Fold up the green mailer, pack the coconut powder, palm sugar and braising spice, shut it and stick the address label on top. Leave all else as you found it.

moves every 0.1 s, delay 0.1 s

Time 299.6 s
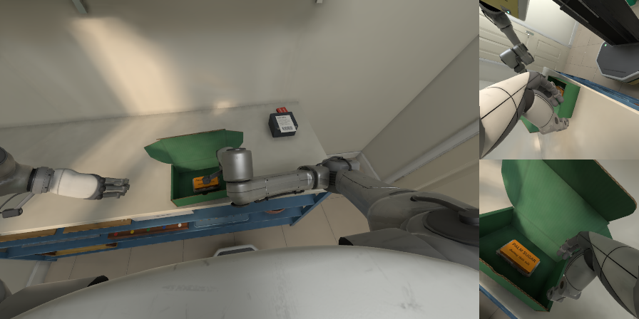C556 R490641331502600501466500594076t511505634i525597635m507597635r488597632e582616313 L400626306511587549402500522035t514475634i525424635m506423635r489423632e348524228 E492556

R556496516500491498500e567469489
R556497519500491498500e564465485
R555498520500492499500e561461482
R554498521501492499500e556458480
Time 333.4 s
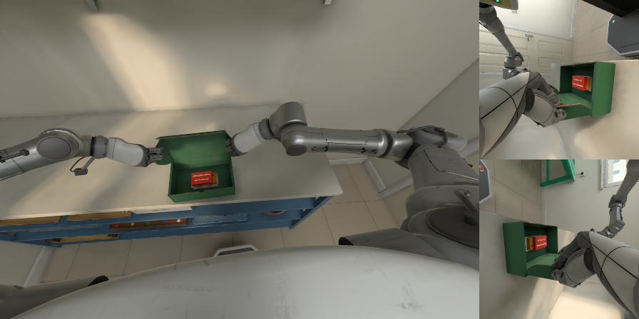C556 R494623346460572556421502439000t517540634i524553635m506555634r489555632e618588313 L426623336521572566406497533000t517459634i519445635m506444635r489444632e346558244 E492556

R492501492503519503500t503527488i497488494 L513502493503482498500t497473488
R492501493503520502500t503527488 L513502493503482498500t497473488
R491502493503520502500t503527488 L512502495504481498500t497473488
R492502493504519503500t503527488 L511502496505481498500t497473488
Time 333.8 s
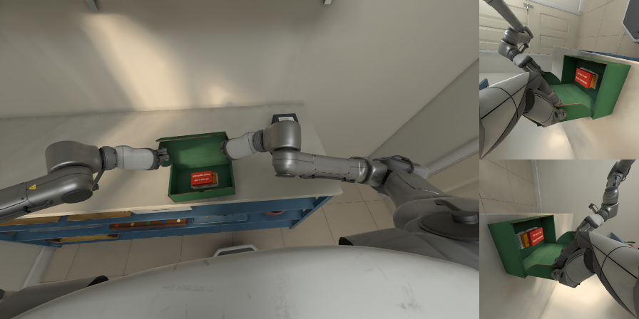C556 R492624343474569567408502462000t517540634i524553635m506555634r488555632e609609305 L430624334505570571400497509000t517458634i519445635m506444634r489445632e347569237 E492556

R493503492505519503500t503527488 L511503495506481498500t496473488
R492504493506519504500t503527488 L511504495507481498500t496473488
R492504492506519504500t503527488m500495497 L511504495507481498500t496473488e536561482
R494505492507517504500t503527488 L511505494508483499500t496473488e537553481
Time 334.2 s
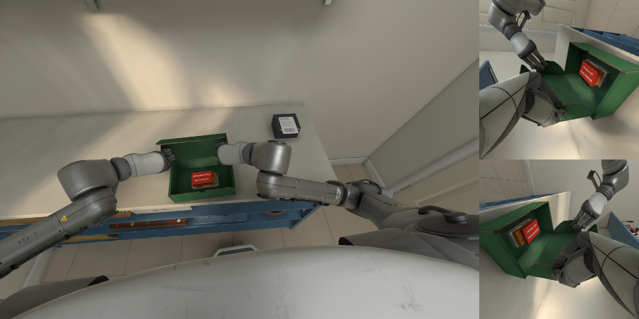C556 R489625341490564576401500487000t517540634i524554635m506555634r488555632e595626294 L433625333487565575401500483000t517458634i519445635m506444635r489445632e358598228 E492556

R496508490510514505500t503527489i498488495 L510507492511486499500t496473488e542551472
R500512487514509505500t503527489 L507511488515491500500t496473488e545545455
R502515485518504504500t502527489 L505515485518496501500t496473488e545535443
R504517485519501503500t502527489 L503517484519500503500t495473488e546525439
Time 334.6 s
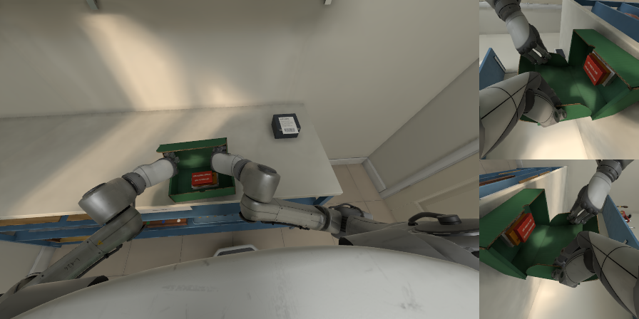C556 R487627338501554584400494505000t517540634i524554635m507555634r488555632e587637278 L436627330473554580407506465000t517458634i519445635m506444635r489444632e373617217 E492556

R505518486519499502500t502527488 L502518485519501504500t495473488r500507496e548519442
R505519487519497501500t502527488 L501520486519502505500t495473488
R505520488520496501500t502527488r501490495e515500457 L501521487518504505500t495473488
R506520490520496501500t502526488e511500460 L500522488518504505500t495473488
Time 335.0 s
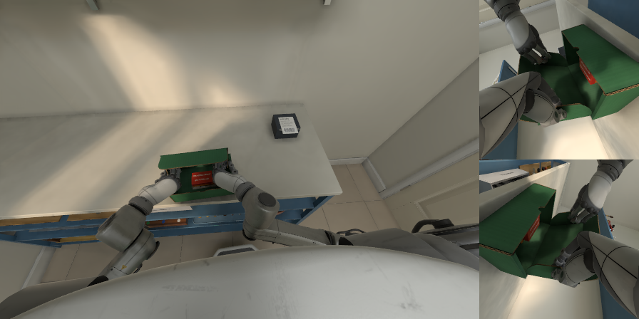C556 R488633333499530595401490502000t517541634i525554635m507555634r488556632e592640260 L436633325472530591406510468000t517458634i519445635m506444635r489444632e392626194 E492556

R504520491517496500500t502526488e508499468 L500521490517503505500t495473488r500506497
R502514494510497499500t502526488e504499483 L500514494510502503500t495473488
R501506497t502526489r500491495 L500506498504501501500t495473488
R501501500501500500500t502526489r500492496 Lt495473488
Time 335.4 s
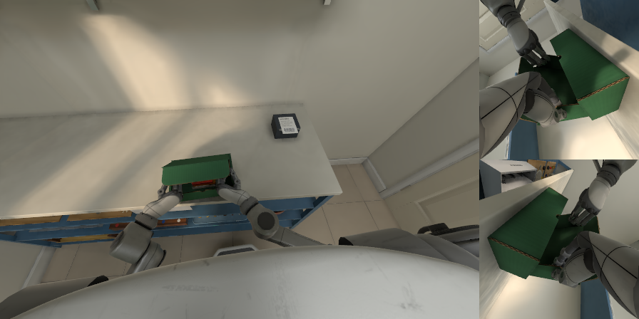C556 R489639329494508599401490495000t517541634i525554635m507555634r489555632e595639247 L436639321476508597404509475000t517458634i519445635m506444635r488444631e409630183 E492556

Rt502526489 Lt495473488
Rt502526489 Lt494473488
Rt502526489 Lt494473488
Rt502526489i497489495 Lt494473488m499505498
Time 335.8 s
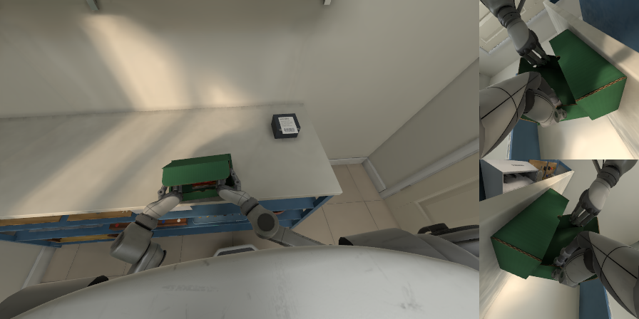C556 R489640329494507600401491495000t517541634i525554635m507555634r489555632e596639247 L436640321476507597404509475000t517458634i519445635m506444635r488444631e410630183 E492556

Rt502526489 Lt494473488
R500500501t502526489 Lt494473488
Rt502526489 Lt494473488
Rt502526489 Lt494473488
R500499500t502526489 Lt495473488
Rt502525490 Lt495473488
Rt501512496i499495498m500498499r500496498 Lt495472487i502517492
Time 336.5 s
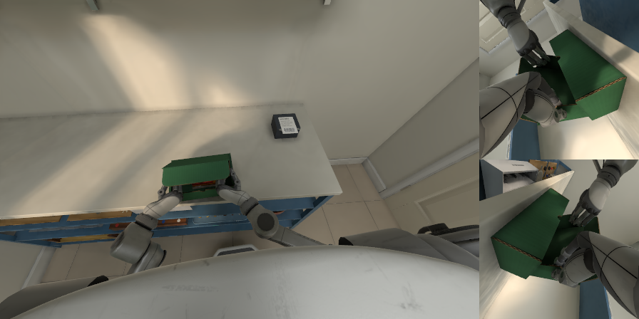C556 R489640330494507600401491495000t517541634i524554635m507555634r489555632e595639247 L436640321476507597404509475000t517458634i519445635m506444635r488444631e410630183 E492556

Rt500500499i500501500m500501500r500501500 Lt495472486
Rt500499500 Lt495472487
Ri500501500m500501500r500501500 Lt495472487i501515493
Rt500501500i500501500m500501500r500501500 Lt495472487
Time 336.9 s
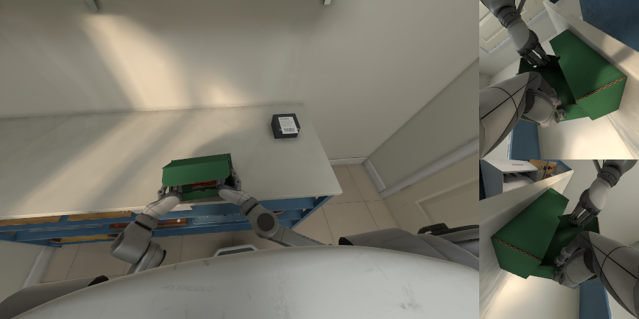C556 R489640330494507600401490495002t516537634i524555635m507556634r489556632e595639247 L436639321476507597404509475000t517458634i521445635m506444635r488444631e410630183 E492556

Rt500500499i500502500m500502500r500502500 Lt495472487i499511495
Rt500497499i500506500m500506500r500506500 Lt496471487i496503499
Rt499493499i500512500m500510501r500511500 Lt496471487
Rt498490499i501514500m500512501r500508499 Lt495472487i497508497
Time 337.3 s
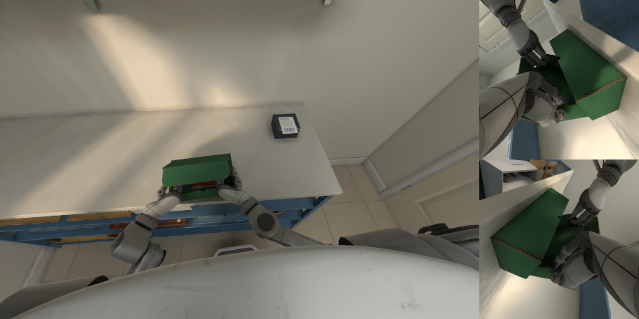C556 R489640330494507600401490495010t516534634i524559635m507561634r489561632e595639247 L436640321476507597404509475000t517458633i526444636m506444635r488444631e410630183 E492556

Rt498490500i501512500m500511501r500511500 Lt495473487i497511495
Rt499496501r500508500 Lt495473487
Rt500501501 Lt495473488
Lt495473488i497510496
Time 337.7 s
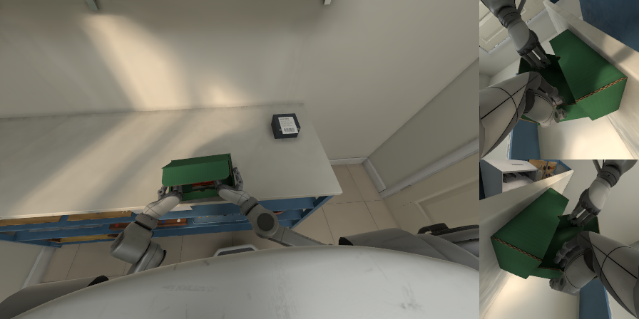C556 R489640330494507600401490495032t514525634i525573635m507573635r489574632e595639247 L436640321476507597404509475000t517458633i526444635m506444635r488444631e410630183 E492556

Lt495473487
R501500497500499500500t500501500 Lt495473487i497511496
R503499493500498499500 Lt495473488
R504499489501498498500 Lt495473488
R504498486501498498500 Lt495473488
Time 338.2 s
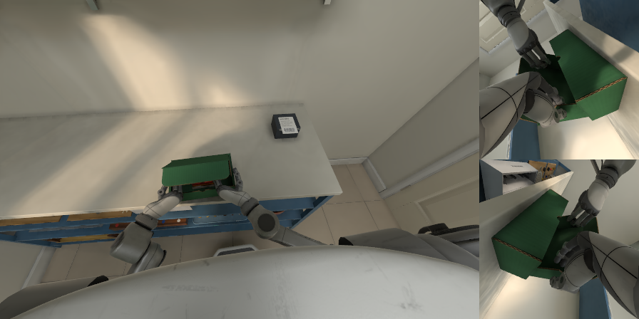C556 R490640328493507599401491493030t515527634i525573635m507574635r489574631e597639247 L436640321476507597404509475000t517458633i526444636m506444635r488444631e410630183 E492556

R503498480 Lt495473488
R503498473i500501500m499501500r500501500 Lt495473488
R509500475496500503500t499496500i500504500m499504500r500504500 Lt495473488
R520503484490499507500t499493500i500508500m500508500r500507500 Lt495473488m500506497
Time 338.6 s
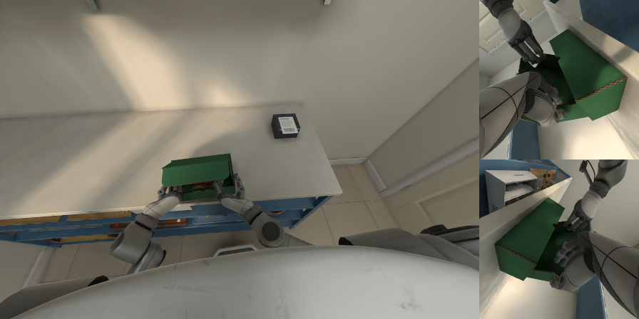C556 R491639320491507599401493491030t515527634i525574635m507574635r489575631e600637242 L436640321476507597404509475000t517458634i526444636m506444635r488444631e410630183 E492556

R527506492485499510500t498490499i500510500m500510500r500510500 Lt495473488
R529506496484499511500t498489499i500511500m500511500r500510500 Lt495473488
R526505501483499511500t498489500i500510500m500510500r500510500 Lt495473488
R523503507483500510500t499493500 Lt495473487
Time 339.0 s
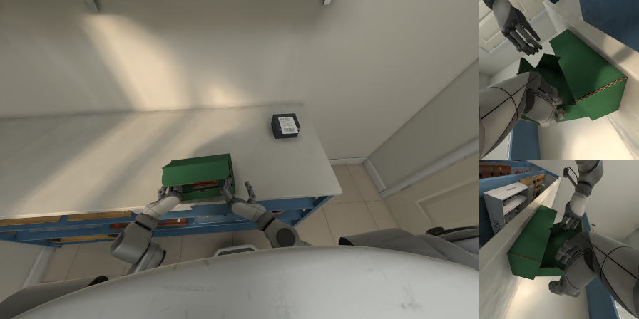C556 R500642316488524596402479493052t513517634i525585635m506585635r489585632e610631238 L436640321476507597404509475000t517458634i526444636m506444635r488444631e409630183 E492556

R519501513483500510500e519487511 Lt495473487
R516499517484500510500t500499500e517488518 Lt495473488
R513497521483501510500e516488527 Lt495473488
R511495524483502509500 Lt495473488
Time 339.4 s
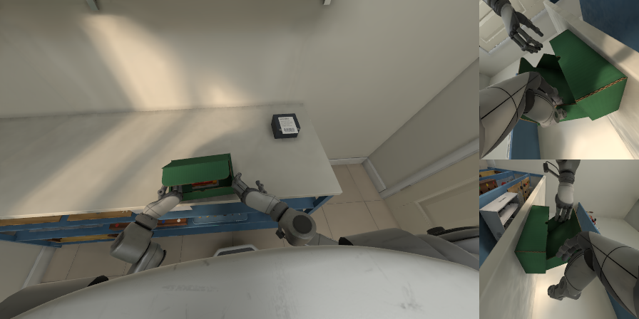C556 R508643320482545588407464499065t512510634i525591635m506591635r489592632e619626242 L436640322476507597404509475000t517458633i526444636m506444635r488444631e409630183 E492556

R508493526483502508500 Lt495473487
R505492527483502508500 Lt494473487
R501489527482503508500 Lt494473487
R498486526482503507500 Lt494473488
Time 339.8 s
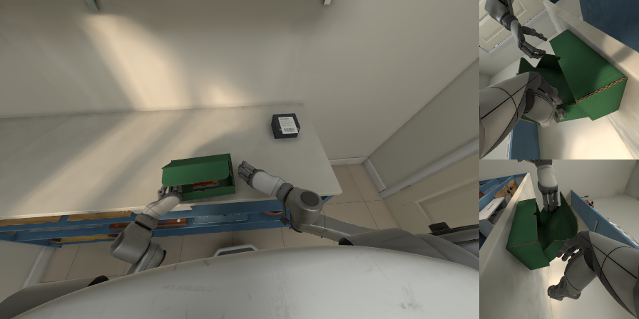C556 R512642330477563574412454512065t512510634i525591635m506591635r489592632e624620257 L436640321476507597404509475000t517458633i526444636m506444635r488444631e409630183 E492556

R495484523482503506500 Lt494473488
R492482521482504506500 Lt494473488
R489480519481504505500 Lt494473488
R486478516481504505500 Lt494473488
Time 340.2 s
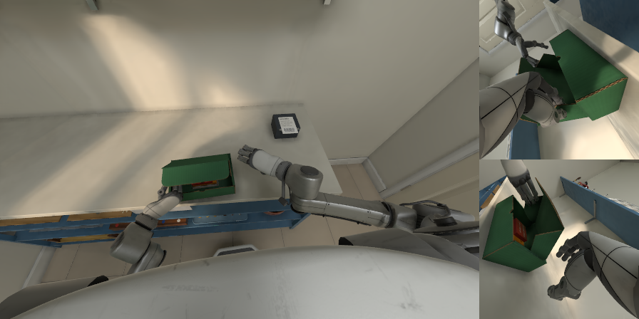C556 R510637340473578557418451529065t512510634i525591635m506591635r489592632e626612277 L436640321476507597404509475000t517458633i526444636m506444635r488444631e409630182 E492556

R484476513482505505500 Lt494473488i497512495
R481475509482506504500 Lt494473488
R479474505482506503500e482482544 Lt494473488
R478474503481505503500e480481542 Lt494473487i497511495
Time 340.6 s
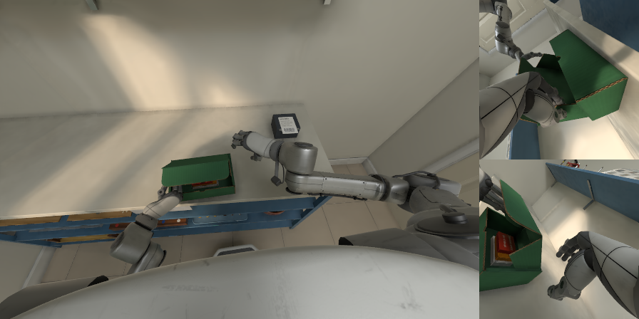C556 R503628345471589536423456547065t512510634i525591635m506591635r489592632e621605295 L436640321476507597404509475000t517458634i526444636m506444635r488444631e410630182 E492556

R477475500481506503500e477485538 Lt494473487
R476476496482506502500 Lt494473487
R474478494482506502500 Lt494473488
R473480492482506502500 Lt494473488
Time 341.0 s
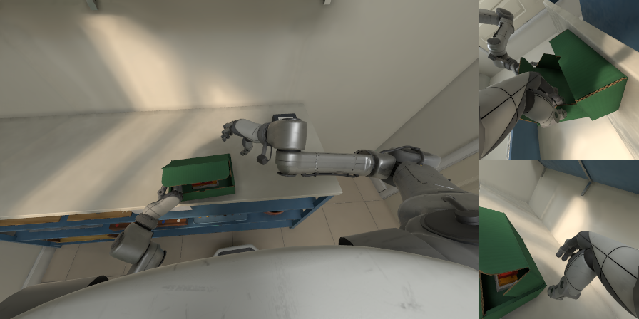C556 R494618344470594514430468564065t512510634i525591635m506591635r489592632e612599311 L436640321476507597404509475000t517458633i527444635m506444635r488444631e410630182 E492556

R473485489482507502500 Lt494473488
R473490486482507502500 Lt494473488
R472495484482507502500 Lt494473488
R472498483482507502500 Lt494473488
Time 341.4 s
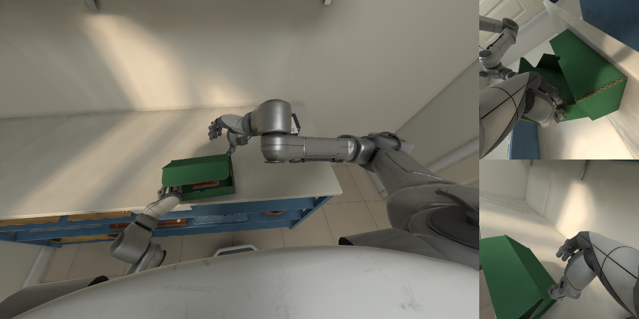C556 R482612339468594491437485576065t512510634i525591635m506591635r489592632e599597321 L436640321476507597404509475000t517458633i527444635m506444635r488444631e410630182 E492556

R471503482482507502500 Lt494473488
R471507480482507502500 Lt497475489
R472511479483507502500 Lt497487495i498505498m500503498r500503499
R475513480483507502500e474517496 Lt500500499i500499500m500500501r500499500
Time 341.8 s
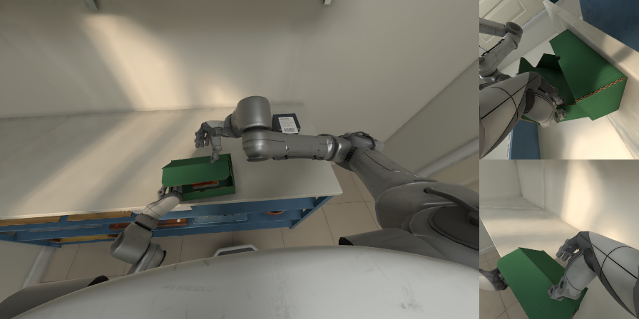C556 R470613331463588471445505584065t512510634i525591635m506591635r489592632e585602324 L436640321476507597404509475000t517458633i526445635m506444635r488444631e410630182 E492556

R482516485488506502500e483516493 Lt500501500m500499500
R490519492 Lm500499500r500499500
R497516496 L502499497500500501500t500499500i500499500m500499500r500499500
R501508498500500500500 L503498492500501502500t500499499i500498500m500498500r500498500
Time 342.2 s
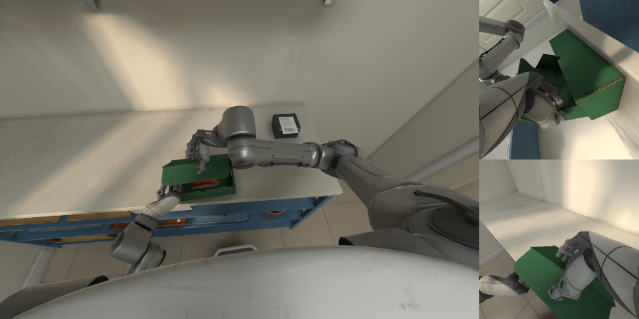C556 R462620325459581459452519586066t512510634i525591635m506591635r489592632e578609322 L436640321476508597404509475002t517462634i526444635m506443635r488443632e410630182 E492556

L503498488t500503499i500494500m500494500r500494500
Rt500501500 L504498485500501501500t499508499i500488500m500490500r500492499
L505498480500501501500t498512500i500487500m500488500r501492499
L507497473t498512500i499489500m501490500r501490500
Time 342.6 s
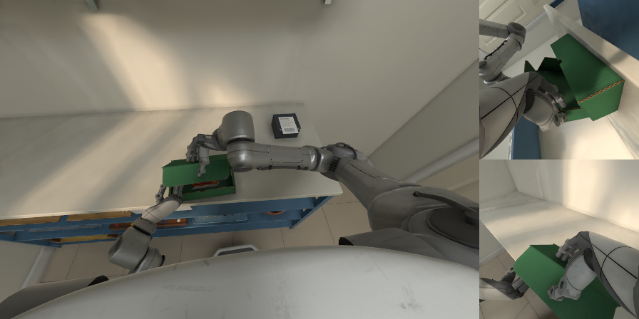C556 R462622324459581459452519586066t512509634i525591635m507592635r489592631e578610321 L437639317477507597403507476013t516466633i526437635m506437635r488437631e410627178 E492556

Rt500502500 L491497473497500500500t499506500r500491501
L467496480492500501500t500500501
Rm500500501 L451497491487501501500t501496501r500498500
L448497499485500501500
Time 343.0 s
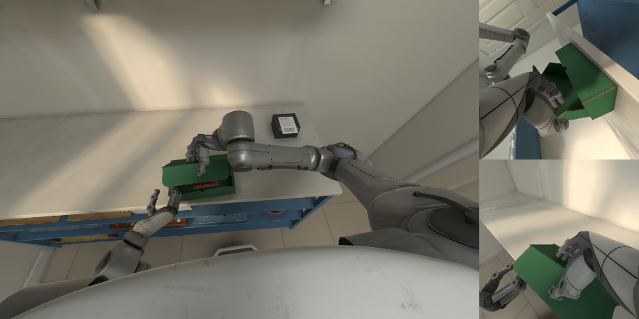C556 R462622325459581459452519586065t512511634i525591635m507592635r489593632e577610321 L432638307477512597403505476033t514476634i525426635m507427635r488426631e405619170 E492556

L459498507483500501500
Rm500499500 L475498513482500501500
L486498518481500502500
L491498522481500502500
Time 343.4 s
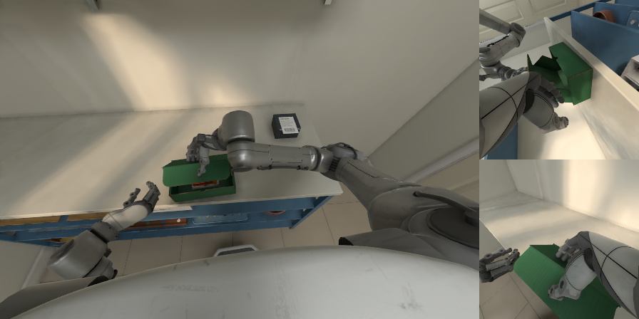C556 R462622325459582459452519586065t512510634i525591635m507592636r489592632e578610321 L416639309478535591403499477030t515472634i525426635m507427635r489426631e376601179 E492556

L491499525480501501500
L492500526480501501500
L492500526480500502500
L493500526480500502500
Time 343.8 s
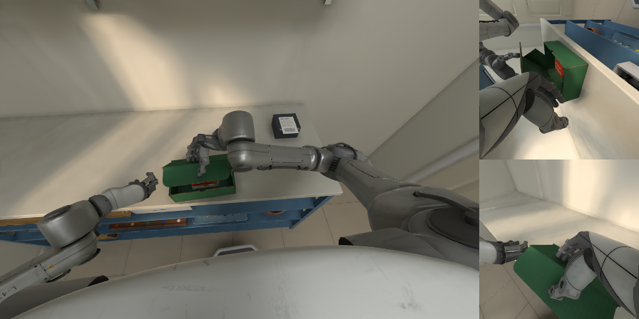C556 R462622324459582459452519586065t512510634i525591635m507592636r489592632e578610320 L412640319478558578403491479030t515472634i525426635m507427635r489426631e353582207 E492556

Rt500500501m499499499 L494500526480501501500e486454567
L496500528480501500500
Rm500499499 L500501531481502497500
R501500499 L502503537484504492500
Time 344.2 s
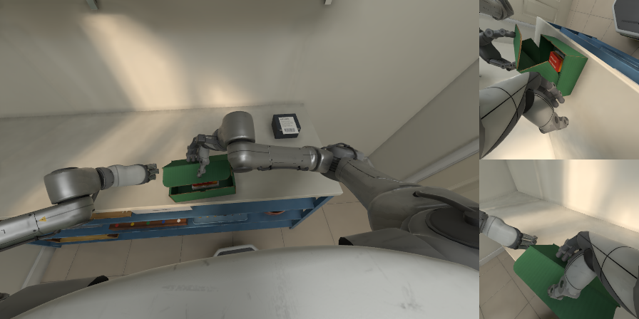C556 R462622324459582459452519586065t512510635i525591635m506591635r489592632e579610320 L409642329477577559403484483030t515472634i525426635m507427635r489426631e346564234 E492556

Rt500499499i500499500r500499500 L505503541486505489500
Rt500503499i500496500m500499500r500496500 L508503541487504489500e514483561
Rt500506499i500495500r500499500 L511503540487504489500e516504551
Rt500507500i500497501m500499501 L515504539487504488500
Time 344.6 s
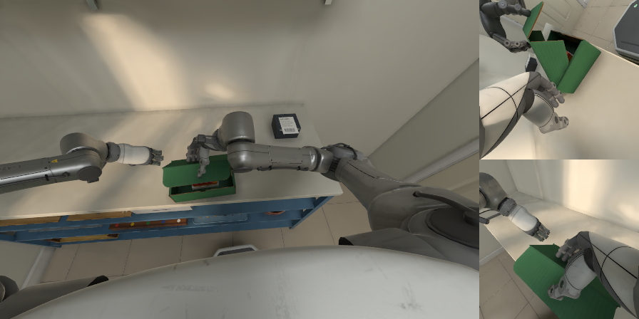C556 R462622324459582459452519586064t512510634i525590635m506591635r489592632e578610320 L410645345490590543401493491030t515472634i525426635m507427635r489426631e349554259 E492556

Rt500506500i500499500 L516503536488504488500
Rt500504500i500497500m500496500 L512501522492503492500
Rt500501500i500498500
Rt499500500m500497500 L502499498
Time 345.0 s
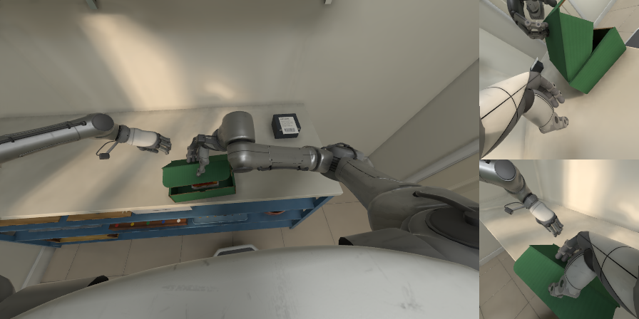C556 R462622324459581459452519586057t513515634i525586635m507590635r489591632e578610319 L415647358507596529400508497030t515472634i525426635m507427635r489426631e356562273 E492556

Rt499499500i500501500m500498500
hold
Rt499498500
Ri500501500m500499500
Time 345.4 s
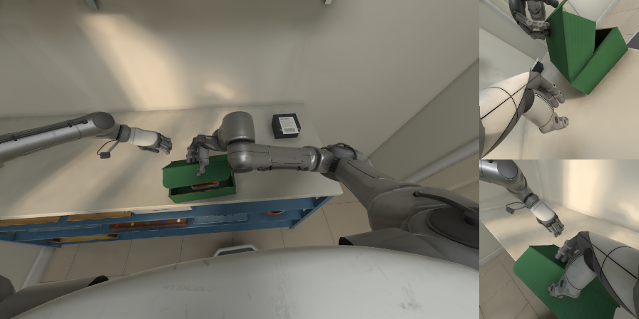C556 R462622324459582459452519586057t513514634i525586636m507589635r489591632e578610320 L415647358507596528400508497030t515472634i525426635m507427635r489426631e356562274 E492556

hold
hold
R501502497506500501500t500499500 L516503510495502495500
R502506495511500502500 L532508519490504490500
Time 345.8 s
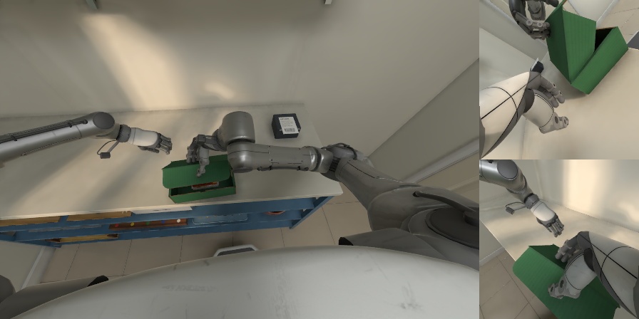C556 R462622324459582460452518586058t512513634i525586635m507588635r489591632e578610320 L416647358507596528400508497030t515472634i525426635m507427635r489426631e356562274 E492556

R502508494513500502500i500503500m500501500r500499500 L547512517487505488500e533530540
R502509495514500502500t500497500i500505500m500504500r500501500 L554512509488504489500e533527535
R502509494514500502500 L556512503489504490500e533527530
R502509493513500503500t500497500 L553513498489504490500e534529526
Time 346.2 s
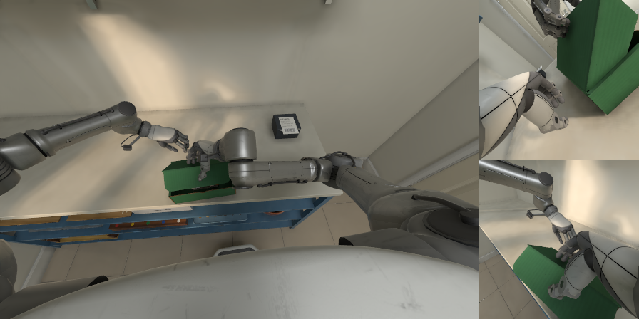C556 R462626322457587475452501587063t512511634i525590636m507591635r489591632e579615315 L435653364525596510403525501030t515472634i525426635m507427635r489426631e367573287 E492556

R501509494512499503500 L540511495492503492500e525522516
R501510495512499502500 L526509491496501496500e513513507
R501511498511500502500 L514507487
R500511500510500502500 L506505484500500500500
